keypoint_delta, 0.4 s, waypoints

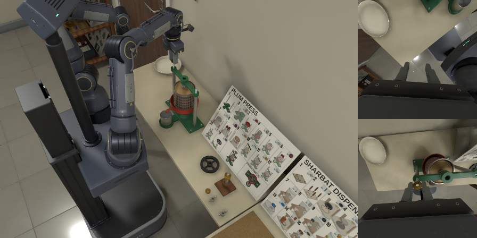R -32 934 1120, 0 100 0, 52 0 -85, 23. L -260 984 1207, 0 100 0, -24 0 -97, 43. Base. Camera 1236, -1 78 63, 100 1 0

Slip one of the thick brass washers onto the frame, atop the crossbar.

R499522500512501481489501520 L500500500 B500500500
